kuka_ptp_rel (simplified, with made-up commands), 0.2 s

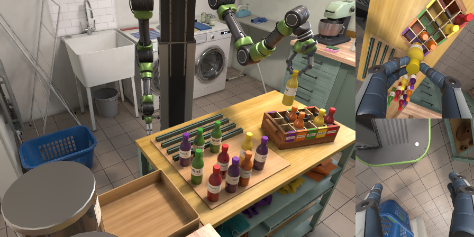R joints 3 -24 64 -2 -74 -2, 99 -224 573, 9 0 -100, 100 -1 9, 126, tips 0 -75 146, 12 74 147, -12 74 147. L joints 18 46 96 -17 -108 -162, 635 427 1236, -4 -5 -100, 69 72 -6, 17, tips 0 16 145, 12 -17 146, -12 -18 146. Torso joints 706. Base. Camera 1658 -284 1731, -82 14 -56, 16 99 1

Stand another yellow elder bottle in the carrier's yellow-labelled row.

L: PTP_REL {A1 4.29, A2 1.66, A3 -4.34, A4 -0.03, A5 2.21, A6 1.37}
L: GRIP(1.9)
